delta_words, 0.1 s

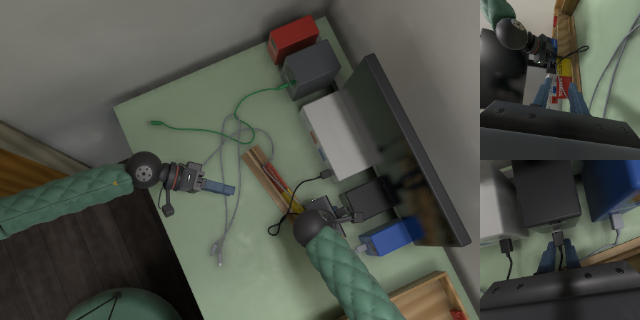R 268 1285 62, 43 88 19, 41 0 -91, 18. L -9 1226 118, 95 22 -21, -22 97 3, 34. Base. Camera 2133, 2 99 16, 100 -2 0

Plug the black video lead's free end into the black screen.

R right 5 away 3 close 18 L right 0 B500500500
